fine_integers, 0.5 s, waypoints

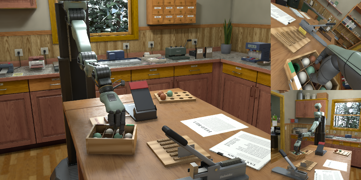R 877 36 88, 2 0 -100, 100 10 2, 25, tips 19 26 149, 19 87 150, 8 53 87, -14 48 79. Base. Camera 1932 -252 574, -91 32 -27, 34 94 -2
87654,3647,8769,21033,23136,193,2515,1932,2573,14851,1937,8703,14993,803,5294,8671,-1370,4818,7919,0,0,0

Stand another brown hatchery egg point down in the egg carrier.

84736,10097,17000,20614,23959,610,2560,1945,2516,14853,1950,8618,14988,808,5278,8947,-1370,4815,7972,1,-1,3
